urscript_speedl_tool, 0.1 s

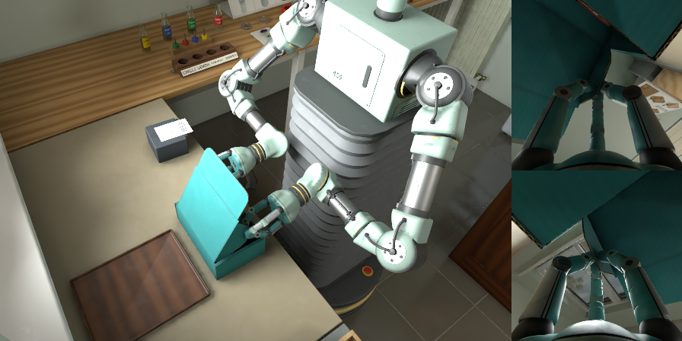R -118 848 714, -85 8 -52, 19 -88 -44, 0, tips 0 -7 146, 8 6 147, -6 2 145. L 3 841 532, -80 19 -58, 42 86 -30, 0, tips 0 8 146, 8 -5 147, -5 -1 145. Base. Camera 989, 2 75 66, 100 -2 0

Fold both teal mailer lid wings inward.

speedl(in_tool([0.013, -0.028, -0.010, -0.13, -0.01, -0.03]), a=5) # right
rq_move(237) # right
set_thumb([0.000, 0.000, 0.000]) # right
set_index([0.000, 0.000, 0.000]) # right
set_middle([0.000, 0.000, 0.000]) # right
speedl(in_tool([0.012, 0.027, -0.005, 0.07, 0.04, 0.08]), a=5) # left
rq_move(238) # left
set_thumb([0.000, 0.000, 0.000]) # left
set_index([0.000, 0.000, 0.000]) # left
set_middle([0.000, 0.000, 0.000]) # left
set_base([0.000, 0.000, 0.00])
